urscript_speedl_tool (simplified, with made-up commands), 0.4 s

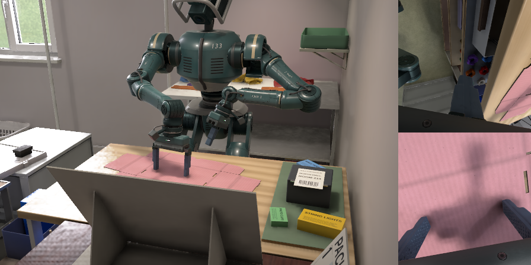R -104 575 1236, -6 99 -12, -89 0 47, 110. L 31 577 1489, -42 88 -23, -42 -42 -81, 0. Base. Camera 594, -1 34 94, 100 2 0

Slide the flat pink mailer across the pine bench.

right: speedl(in_tool([-0.006, -0.001, 0.024, 0.00, 0.00, 0.00]), a=5)
right: rq_move(0)
left: speedl(in_tool([0.000, 0.000, 0.000, 0.00, 0.00, 0.00]), a=5)
left: rq_move(255)
set_base([0.000, 0.000, 0.000])
